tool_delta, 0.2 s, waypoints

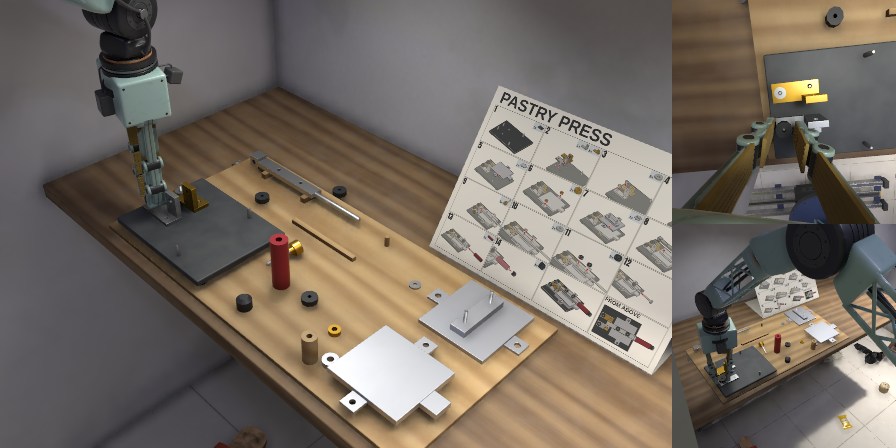R -331 773 1137, 0 100 1, 51 1 -86, 33. Base. Camera 844, 0 60 80, 100 0 0

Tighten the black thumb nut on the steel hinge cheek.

R500500499500500492467 B500500500
